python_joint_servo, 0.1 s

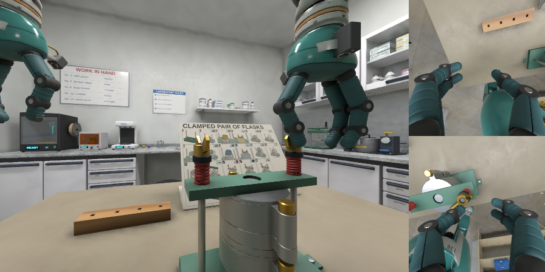R joints 116 50 -72 101 -73 95 -38, 437 -53 211, 0 1 -100, 44 -90 0, 47, tips 0 -30 145, 12 34 147, -12 34 147. L joints 100 122 -59 128 -58 100 -34, 281 390 251, 0 0 -100, 35 -94 0, 53, tips 0 36 145, 12 -35 146, -12 -34 146. Torso joints 449. Base. Head 21 0. Camera 190 32 213, 93 36 0, 36 -93 0
right.servo_j([2.028, 0.869, -1.249, 1.767, -1.266, 1.657, -0.656])
right.gripper.move(0.047)
right.move_thumb(0.000, -0.030, 0.145)
right.move_index(0.012, 0.034, 0.147)
right.move_middle(-0.012, 0.034, 0.147)
left.servo_j([1.741, 2.124, -1.024, 2.242, -1.016, 1.737, -0.591])
left.gripper.move(0.053)
left.move_thumb(0.000, 0.036, 0.145)
left.move_index(0.012, -0.035, 0.146)
left.move_middle(-0.012, -0.034, 0.146)
torso.move(0.449)
base.move(0.000, 0.000, 0.000)
head.move(0.365, 0.002)

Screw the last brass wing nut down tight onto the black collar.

right.servo_j([2.038, 0.809, -1.255, 1.698, -1.276, 1.660, -0.668])
right.gripper.move(0.053)
right.move_thumb(0.000, -0.035, 0.146)
left.servo_j([1.740, 2.123, -1.025, 2.240, -1.017, 1.737, -0.592])
